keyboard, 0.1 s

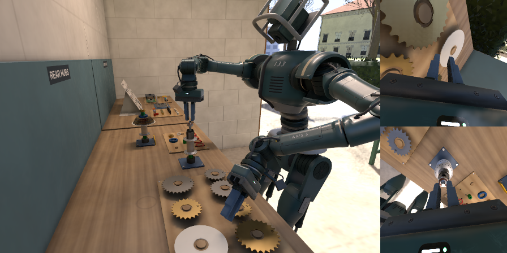R -6 246 910, 0 100 0, -95 0 33, 14. L 91 394 483, -55 65 -53, -47 -76 -45, 18. Base. Camera 453, -1 30 95, 100 2 0

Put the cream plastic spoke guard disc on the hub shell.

R> f10
